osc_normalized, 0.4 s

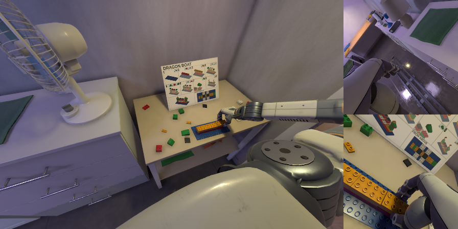R 344 -517 50, 1 0 -100, 98 -22 0, 26, tips 15 25 124, 24 66 125, 6 66 125, -10 42 56, -22 41 51. L 322 242 522, -5 4 -100, -45 -89 -2, 96, tips 15 12 123, 21 -106 124, 4 -106 125, -13 -107 122, -28 -104 102. Base. Head -29 48. Camera 118 -38 600, 58 -33 -74, -49 -87 0

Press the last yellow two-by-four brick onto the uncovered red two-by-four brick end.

[-0.011, -0.001, -0.021, 0.000, 0.000, 0.000, 0.77, 0.000, 0.000, 0.000, 0.000, 0.000, 0.000, 0.000, 0.000, 0.000, 0.000, 0.000, 0.000, 0.000, 0.000, 0.000, 0.000, 0.000, 0.000, 0.000, 0.000, 0.000, -1.00, 0.000, 0.000, 0.000, 0.000, 0.000, 0.000, 0.000, 0.000, 0.000, 0.000, 0.000, 0.000, 0.000, 0.000, 0.000, 0.000, 0.000, 0.000, 0.000, 0.000]
